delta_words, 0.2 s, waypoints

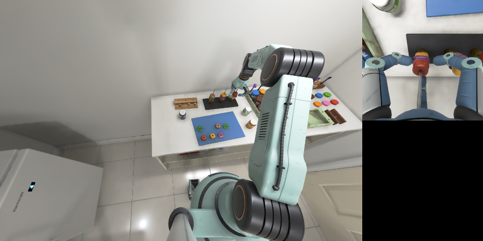R 371 646 574, 1 100 1, -92 0 38, 47, tips 0 -32 133, 27 16 133, -27 15 133. Base. Camera 731, 0 87 49, 100 0 0

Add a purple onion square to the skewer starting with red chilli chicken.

R up 6 open 1t500500501i500500500m500500500
